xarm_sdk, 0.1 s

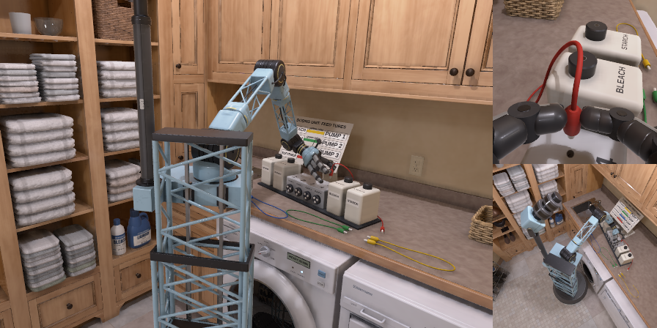R 627 -446 1151, -45 -79 -42, -87 49 1, 10, tips 0 -19 158, 30 94 176, 0 14 161, -30 94 177. Base. Camera -1172 -322 1669, 95 16 -27, 18 -98 2
arm.set_servo_cartesian([626.6, -445.9, 1151.1, 178.1, -65.0, -117.9])
arm.set_gripper_position(57)
arm.move_thumb(0.0, -19.3, 157.8)
arm.move_index(30.3, 93.7, 176.5)
arm.move_middle(0.0, 14.2, 160.5)
arm.move_ring(-30.3, 94.1, 176.7)
base.move(0.0, 0.0, 0.0)

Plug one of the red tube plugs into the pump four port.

arm.set_servo_cartesian([630.8, -439.5, 1138.6, 177.3, -68.6, -116.9])
arm.set_gripper_position(0)
arm.move_thumb(0.0, -12.0, 153.8)
arm.move_index(30.3, 94.1, 176.3)
arm.move_middle(0.0, 1.0, 153.2)
arm.move_ring(-30.3, 94.0, 176.8)
